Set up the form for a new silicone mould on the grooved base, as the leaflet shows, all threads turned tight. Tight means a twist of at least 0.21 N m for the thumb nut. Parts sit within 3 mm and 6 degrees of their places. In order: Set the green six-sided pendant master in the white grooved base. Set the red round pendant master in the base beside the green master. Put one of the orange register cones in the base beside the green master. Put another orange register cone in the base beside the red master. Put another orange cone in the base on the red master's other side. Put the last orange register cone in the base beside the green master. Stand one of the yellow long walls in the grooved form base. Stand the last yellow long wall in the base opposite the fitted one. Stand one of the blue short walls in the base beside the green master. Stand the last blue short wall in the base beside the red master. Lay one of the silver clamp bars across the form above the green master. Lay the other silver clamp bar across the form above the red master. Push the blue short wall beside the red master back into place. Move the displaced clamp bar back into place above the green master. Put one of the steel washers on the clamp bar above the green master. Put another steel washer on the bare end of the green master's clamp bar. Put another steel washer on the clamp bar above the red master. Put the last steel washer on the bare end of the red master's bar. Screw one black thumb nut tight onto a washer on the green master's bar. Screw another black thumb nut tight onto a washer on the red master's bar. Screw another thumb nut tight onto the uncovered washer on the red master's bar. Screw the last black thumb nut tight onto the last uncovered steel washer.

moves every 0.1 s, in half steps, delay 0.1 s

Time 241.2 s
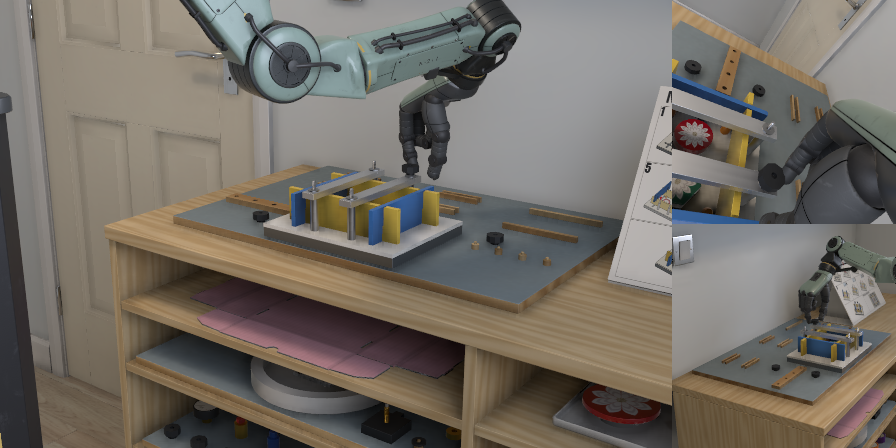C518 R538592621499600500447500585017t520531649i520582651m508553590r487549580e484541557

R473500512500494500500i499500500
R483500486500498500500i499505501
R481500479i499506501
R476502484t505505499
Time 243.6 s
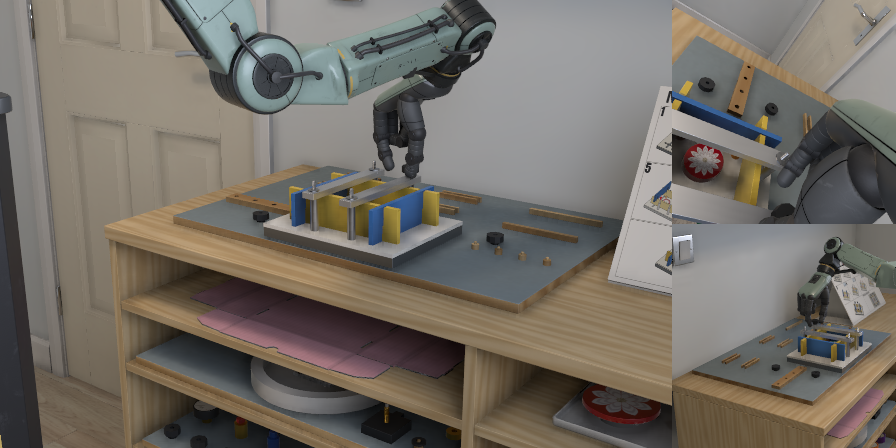C518 R529592621500600499442500581016t521532648i520581650m508553590r487549580e479545555

R528500490t499499500
R519500514
R522500524t498497500i499495499
R530500518
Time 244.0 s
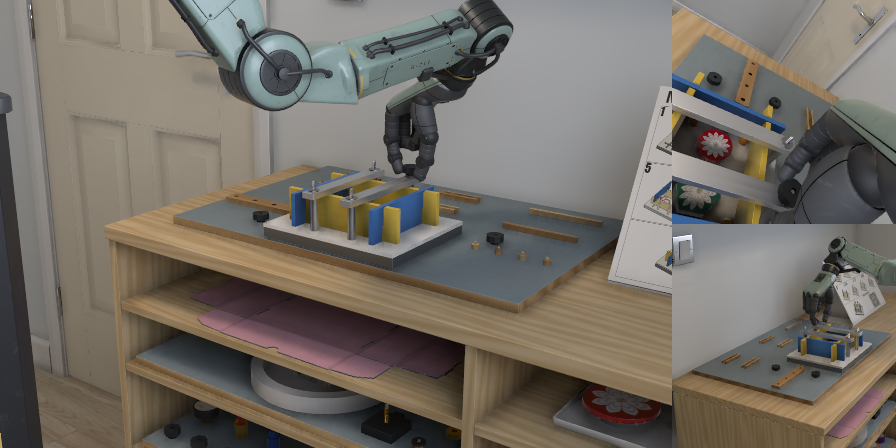C518 R533592618499600500441499581018t521533648i521586651m508553590r487549580e481543556

R536502505i499492499
R517500512i500491499
R477500539i501489498
R460498542
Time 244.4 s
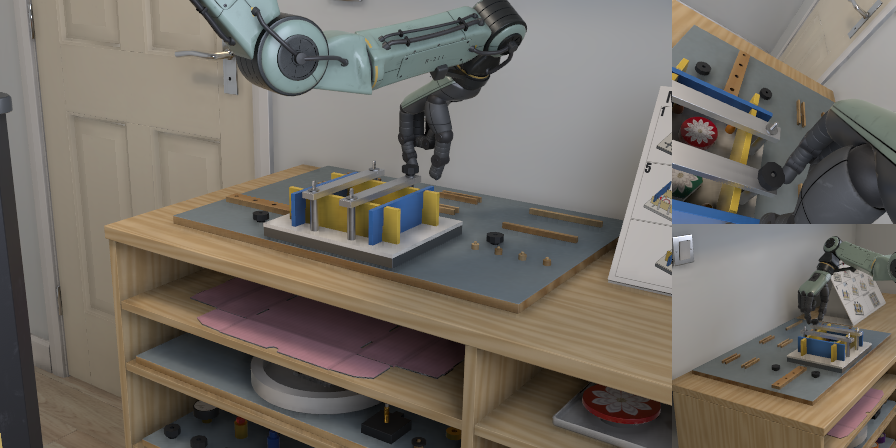C518 R538593622499600500442500581017t519531648i520581650m508553590r487549580e485540560

R471500512i499500500
R483500486i499504501
R481500479t503504500
R476500484t505505500
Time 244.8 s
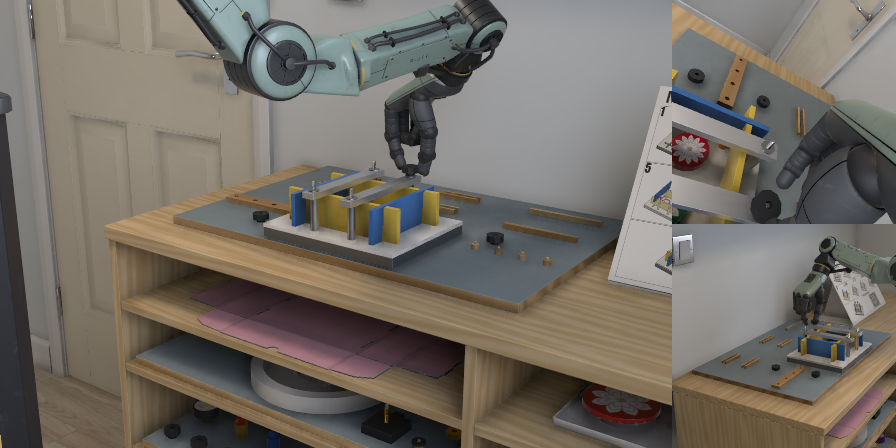C518 R533592625500600499442500581020t515527649i520580650m508553590r487549580e481543558

R469502492t506506500i500501500
R484502484t506508499
R520502458t504509499
R538500460t502506499
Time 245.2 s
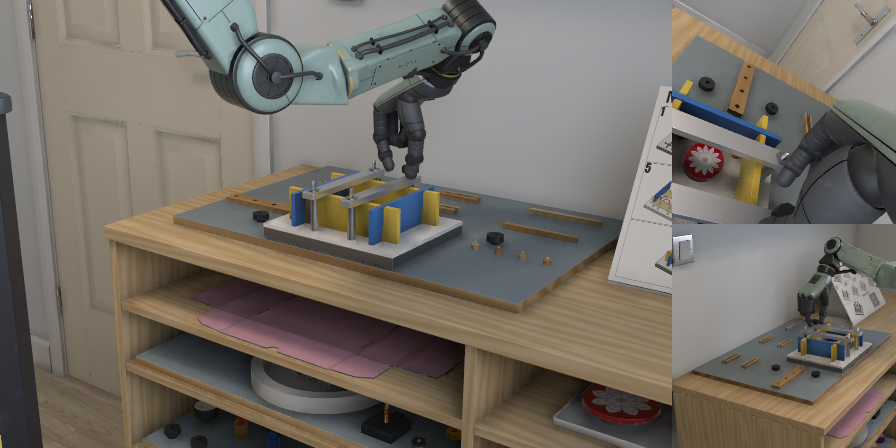C518 R528592622500600500442500581018t520529649i520581650m508553590r487549580e478545556

R528500490t499499500
R519500514t498497500
R521500521i499495499
R528500517i499493499
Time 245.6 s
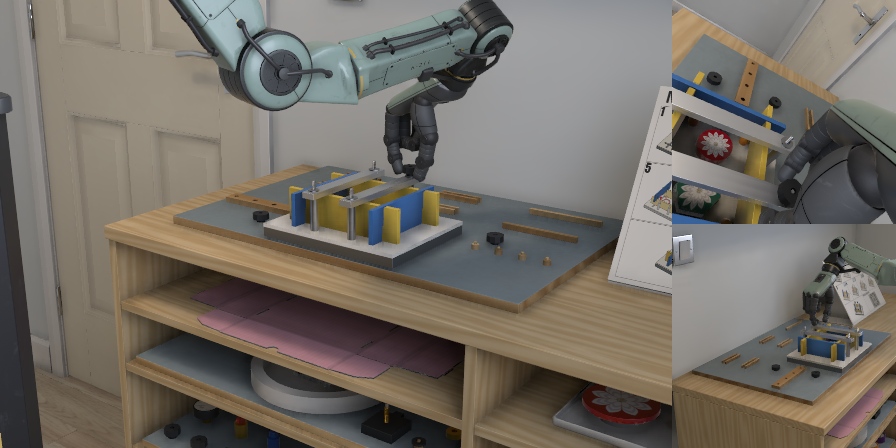C518 R534592619499600500441500581019t521532648i521587651m508553590r487549580e483542557

R536500505i499492499
R519500514i500490498
R479500540i501489498
R460500542i500492498
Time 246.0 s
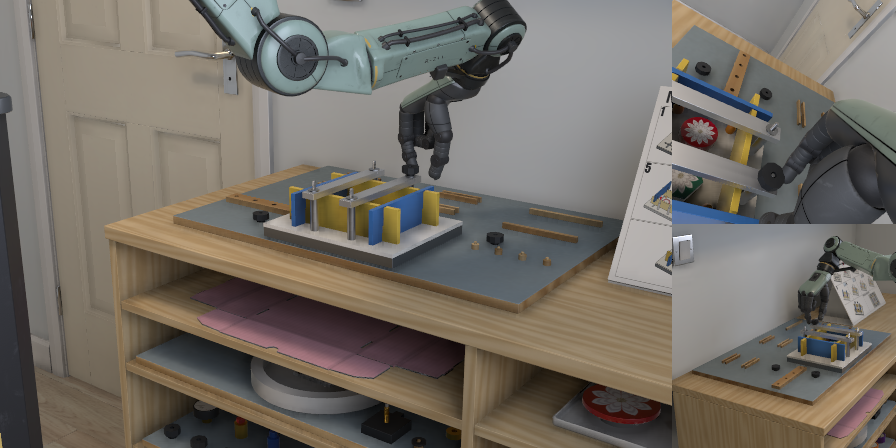C518 R538593623499600500442500581016t520531648i520580650m508553590r487549580e485540560

R471500512i499500500
R483500486t500501500i500503501
R482502478t502504500i499504501
R476500484t505505500
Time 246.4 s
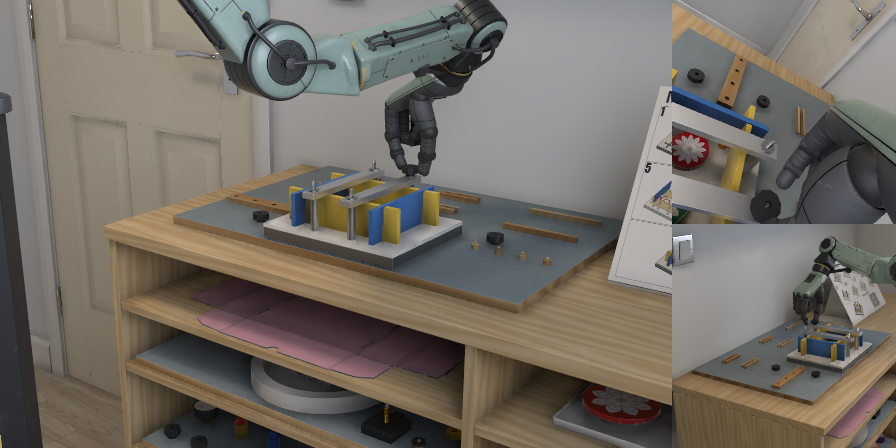C518 R533592625500600499442501581019t516527649i520578649m508553590r487549580e482542559

R468500494t505506500
R484500484t505507499i500501500
R520502458t504510499
R538502460t502506499
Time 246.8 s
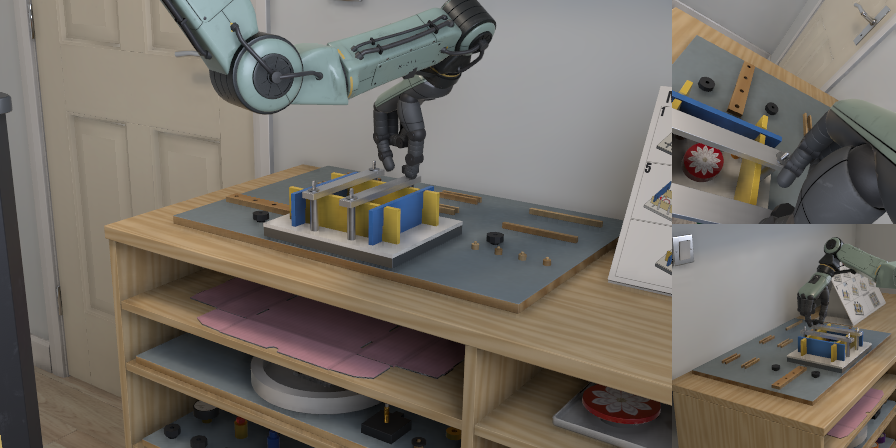C518 R529592621500600499442500581016t521531649i520581650m508553590r487549580e479545555

R528500490t499500500
R519500514t498497500
R521500521i499495499
R528500517i499493499
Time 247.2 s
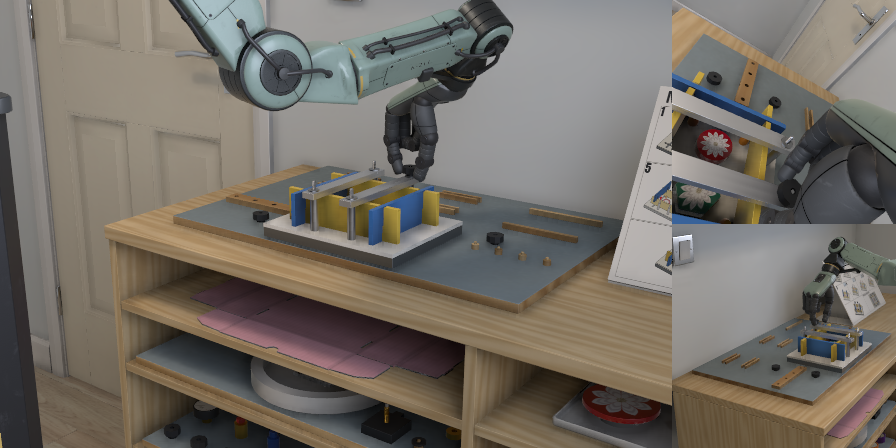C518 R534592619499600500441500581018t520533648i521587651m508553590r487549580e483542557

R536502505i499492499
R518500502i500491499
R477500507i501489498
R459498510i501489498
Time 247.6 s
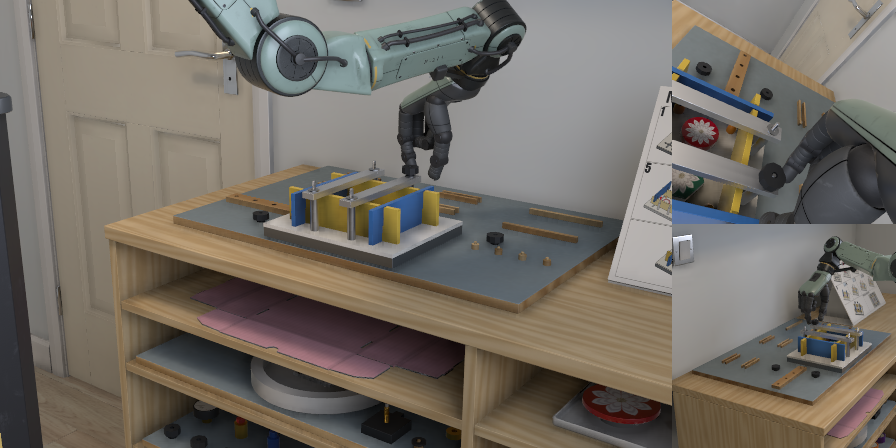C518 R538593621499600500442500581018t520532648i519585651m508553590r487549580e484541558

R471500506i501491498
R491500501
hold
Ri499499500
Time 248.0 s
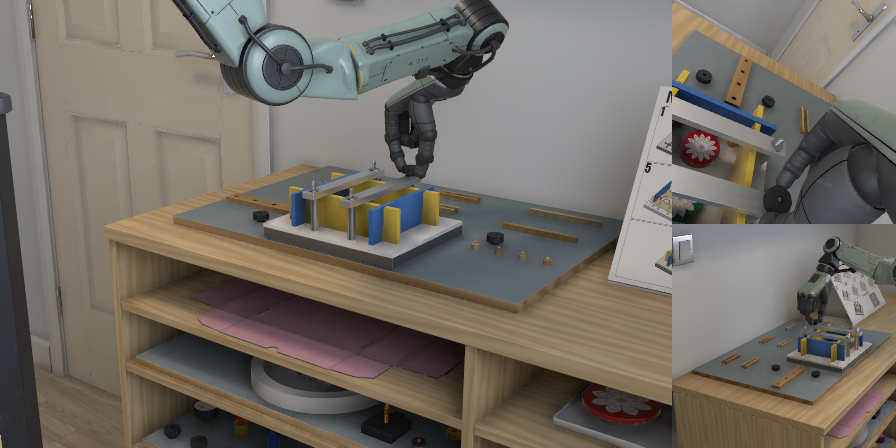C518 R533592622500600499442500581014t520531648i521577649m508553590r487549580e482543558

Ri499500500
R499500496i499501500
R499500477i499501500
R497500461i499501500
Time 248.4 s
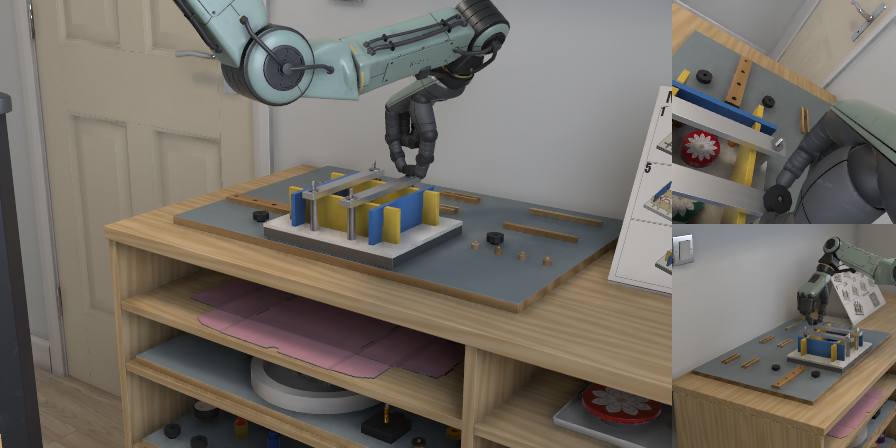C518 R533592621500600500442500581015t520531648i520579649m508553590r487549580e481543557

R503500478i499499500
R507502504
R517502518i500494499
R526500519i500494499
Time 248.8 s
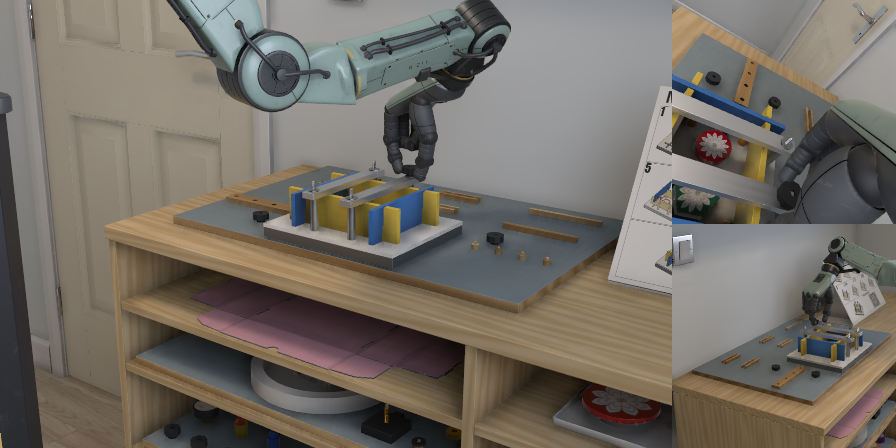C518 R533593619499600500441500581018t520531648i520584650m508553590r487549580e482543556

R530500512i500493499
R527500507
R503498522i500491499
R475500538
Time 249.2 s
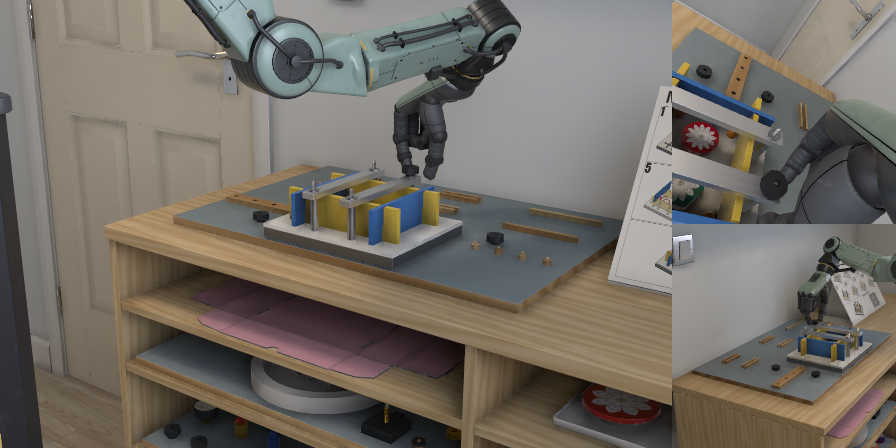C518 R538593622499600499442500581017t520531648i520582650m508553590r487549580e485540559

R472500523i500497499
R483498495i499503500
R483500482
R479500481i499504501
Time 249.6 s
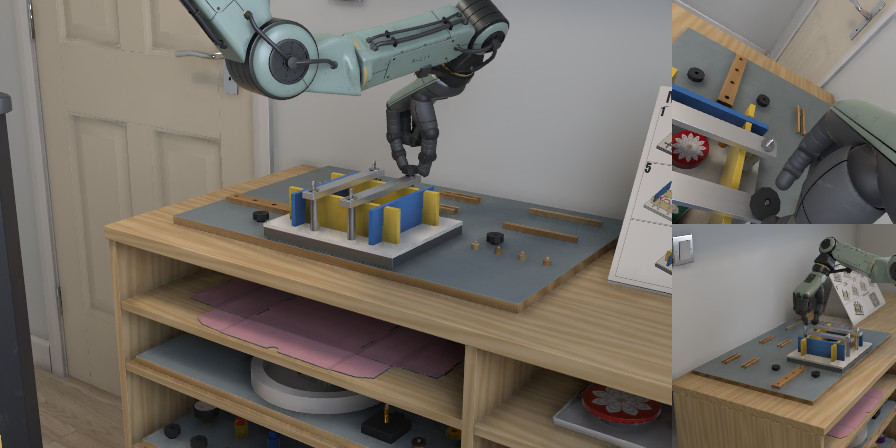C518 R533593625500600499442500581018t516529649i520578650m508553590r487549580e481542559

R474500488t505504500
R476500497
R503500499t504506500
R526500498t503508499
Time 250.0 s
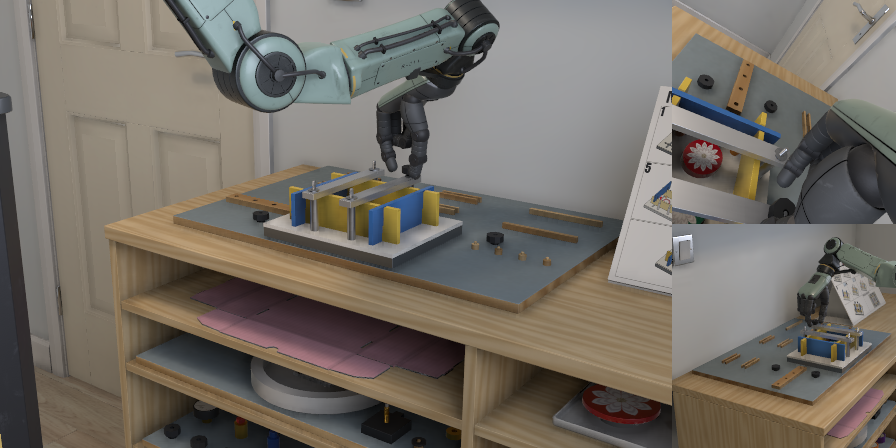C518 R529593622500600500442500581021t519526649i520581650m508553590r487549580e479544557

R525500500t501507499
Rt499505499
hold
Rt498501500
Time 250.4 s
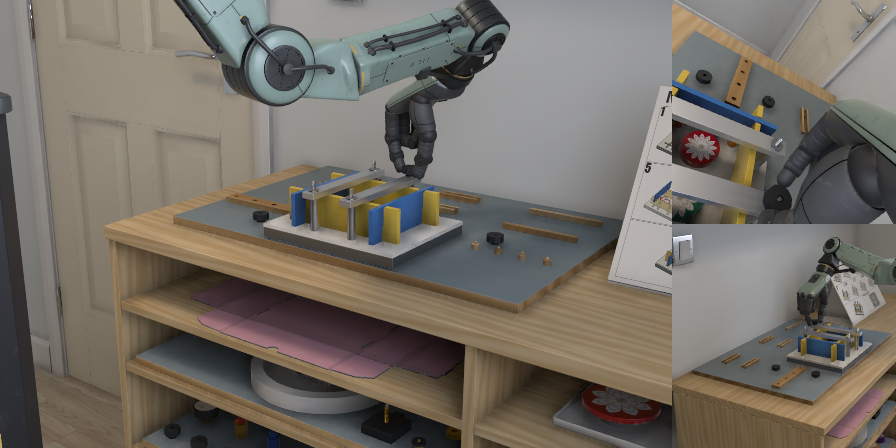C518 R533593622499600499442500581014t522533649i520581650m508553590r487549580e481543558

R500500500
hold
Rt499500500i501495500
Ri501493500
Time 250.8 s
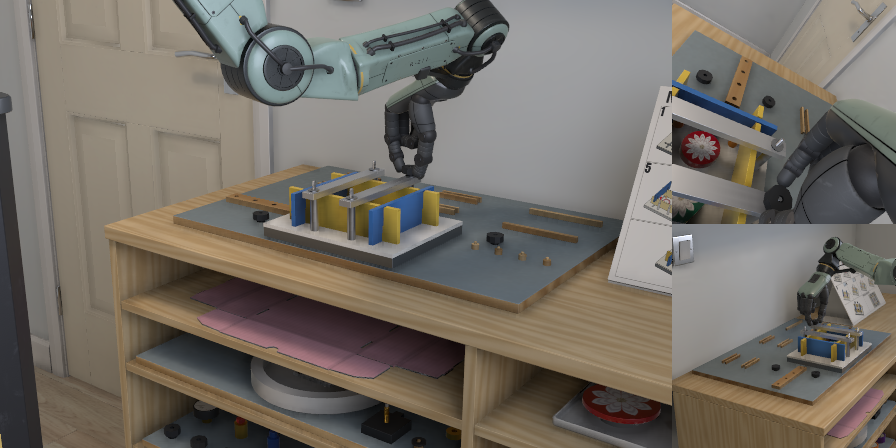C518 R533593622499600499442500581014t521533649i520581650m508553590r487549580e481543558

Rt499499500
Rt499500500i500498500
Rt500510498i501490497m500500498r500500498
Rt501520495i503481494m500499496r500500496
